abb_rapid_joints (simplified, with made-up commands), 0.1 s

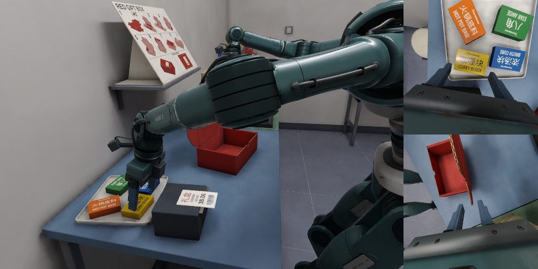R joints 77 26 -61 71 87 -96 -52, 559 -112 225, -3 34 -94, 100 8 -1, 32. L joints 84 62 -107 83 80 -56 41, 525 425 54, 24 7 -97, 25 -97 -1, 85. Torso joints 419. Base. Camera 67 802 453, 53 -76 -38, -83 -55 -4
T_ROB_R: MoveAbsJ [77.0,26.1,-61.3,71.2,87.4,-95.6,-52.0], v10, fine, tool0;
T_ROB_R: g_MoveTo 31.8;
T_ROB_L: MoveAbsJ [84.1,61.9,-107.3,82.9,79.6,-56.3,40.6], v10, fine, tool0;
T_ROB_L: g_MoveTo 85.1;
Set_torso [419.2];
Set_base [0.0,0.0,0.0];

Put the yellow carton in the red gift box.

T_ROB_R: MoveAbsJ [77.0,26.2,-61.3,71.2,87.4,-95.6,-51.9], v10, fine, tool0;
T_ROB_L: MoveAbsJ [82.0,60.1,-108.0,80.1,79.7,-53.7,40.3], v150, fine, tool0;
